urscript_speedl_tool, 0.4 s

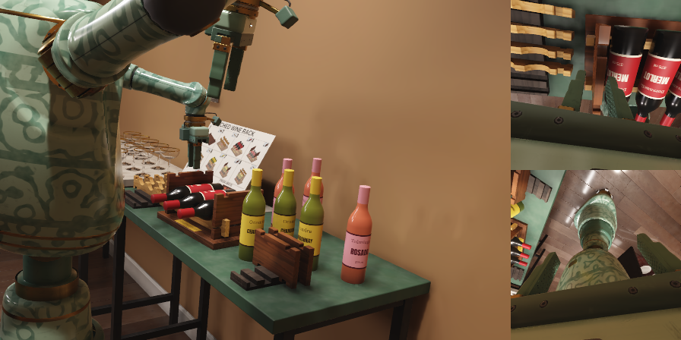R -50 44 881, -13 99 9, -16 7 -99, 110. L -163 326 1599, 4 100 -1, 49 -3 -87, 30. Base. Camera 495, 2 20 98, 100 -9 0

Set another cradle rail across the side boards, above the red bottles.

speedl(in_tool([0.000, 0.000, 0.000, 0.00, 0.00, 0.00]), a=5) # right
rq_move(0) # right
speedl(in_tool([0.025, -0.045, -0.003, -0.17, 0.06, 0.69]), a=5) # left
rq_move(186) # left
set_base([0.000, 0.000, 0.000])
